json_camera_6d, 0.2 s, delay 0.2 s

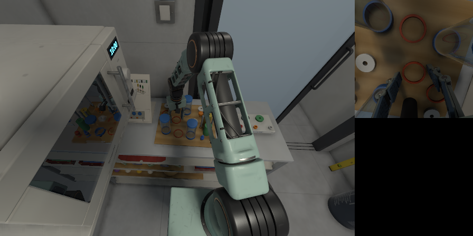R -6 2 920, 0 61 79, -93 28 -22, 66. Base. Camera 760, 0 -61 -79
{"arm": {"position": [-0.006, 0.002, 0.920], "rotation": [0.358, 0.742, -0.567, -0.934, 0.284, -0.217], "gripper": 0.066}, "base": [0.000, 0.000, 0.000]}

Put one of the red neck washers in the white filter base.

{"arm": {"position": [-0.006, 0.004, 0.923], "rotation": [0.357, 0.739, -0.571, -0.934, 0.283, -0.218], "gripper": 0.052}, "base": [0.000, 0.000, 0.000]}
